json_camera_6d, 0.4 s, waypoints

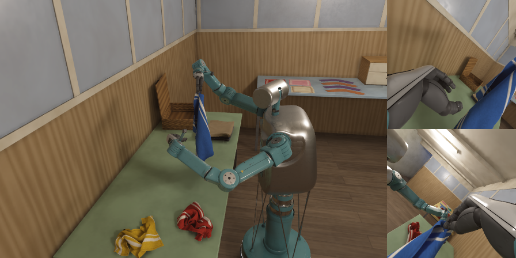R 36 -216 1659, -2 99 -13, -9 -13 -99, 0, tips 10 46 123, 20 38 120, 5 57 128. L -66 48 1558, 52 -4 85, 84 21 -50, 35, tips 15 -22 124, 21 -72 125, 4 -72 125. Base. Camera 1040, -3 -90 -43
{"right": {"position": [0.036, -0.216, 1.659], "rotation": [0.996, 0.008, -0.093, -0.091, -0.134, -0.987], "gripper": 0.000, "thumb": [0.010, 0.046, 0.123], "index": [0.020, 0.038, 0.120], "middle": [0.005, 0.057, 0.128]}, "left": {"position": [-0.066, 0.048, 1.558], "rotation": [0.153, -0.978, -0.144, 0.839, 0.206, -0.503], "gripper": 0.035, "thumb": [0.015, -0.022, 0.124], "index": [0.021, -0.072, 0.125], "middle": [0.004, -0.072, 0.125]}, "base": [0.000, 0.000, 0.000]}

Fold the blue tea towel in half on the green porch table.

{"right": {"position": [0.036, -0.216, 1.659], "rotation": [0.995, 0.013, -0.101, -0.099, -0.132, -0.986], "gripper": 0.000, "thumb": [0.021, 0.080, 0.102], "index": [0.018, 0.026, 0.113], "middle": [0.005, 0.036, 0.117]}, "left": {"position": [-0.056, 0.046, 1.585], "rotation": [0.158, -0.978, -0.134, 0.840, 0.204, -0.502], "gripper": 0.035, "thumb": [0.015, -0.022, 0.124], "index": [0.021, -0.072, 0.125], "middle": [0.004, -0.072, 0.125]}, "base": [0.000, 0.000, 0.000]}
